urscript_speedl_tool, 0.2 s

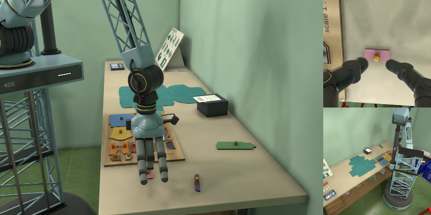R -46 539 914, 0 100 0, 20 0 -98, 29, tips 0 -27 176, 30 125 157, 0 25 178, -30 123 158. Base. Camera 582, 0 36 93, 100 0 0

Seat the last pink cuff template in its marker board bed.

speedl(in_tool([0.002, -0.005, 0.053, 0.00, 0.00, 0.00]), a=5)
rq_move(222)
set_thumb([0.000, 0.020, 0.000])
set_index([0.000, 0.000, 0.000])
set_middle([0.000, -0.024, 0.002])
set_ring([0.000, 0.000, 0.000])
set_base([0.000, 0.000, 0.00])
